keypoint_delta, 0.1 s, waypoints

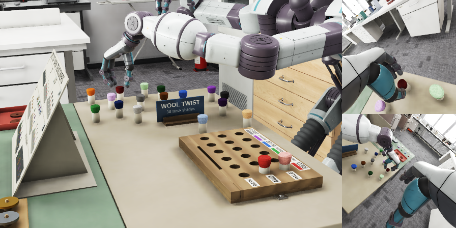R 19 210 2046, 0 100 0, -83 0 -55, 119, tips 21 -14 152, 30 130 154, 6 130 155. L -206 440 1816, 0 100 1, 89 1 -46, 39, tips 21 -28 153, 34 -88 155, 9 -88 154. Base. Camera 1366, -1 30 95, 100 4 0

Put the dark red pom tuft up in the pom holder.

R500500499t500500500i500500500m500500500 L500520500496500502504500498t500496500i500503500m501504500 B500500500
